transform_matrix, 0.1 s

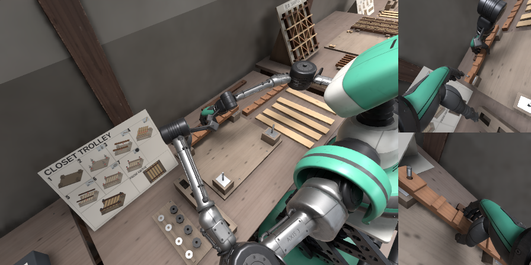R 619 133 80, 0 -1 -100, 100 9 0, 51, tips 15 14 125, 21 79 125, 4 80 125, -13 80 122, -28 82 109. L 509 351 219, 0 1 -100, -82 57 0, 96, tips 15 12 123, 21 -106 124, 4 -106 125, -13 -107 122, -28 -104 102. Base. Camera 127 580 758, 54 -41 -73, -69 -72 -10
right matrix: -0.087 0.996 -0.004 0.619 0.996 0.087 -0.007 0.133 -0.007 -0.005 -1.000 0.080; gripper: 0.051; thumb: 0.015 0.014 0.125; index: 0.021 0.079 0.125; middle: 0.004 0.080 0.125; ring: -0.013 0.080 0.122; little: -0.028 0.082 0.109
left matrix: -0.571 -0.821 0.003 0.509 -0.821 0.571 0.008 0.351 -0.008 0.002 -1.000 0.219; gripper: 0.096; thumb: 0.015 0.012 0.123; index: 0.021 -0.106 0.124; middle: 0.004 -0.106 0.125; ring: -0.013 -0.107 0.122; little: -0.028 -0.104 0.102
base: 0.000 0.000 0.000

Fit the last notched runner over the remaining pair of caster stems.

right matrix: -0.087 0.996 -0.004 0.619 0.996 0.087 -0.007 0.133 -0.007 -0.005 -1.000 0.090; thumb: 0.015 0.013 0.125; index: 0.021 0.080 0.125
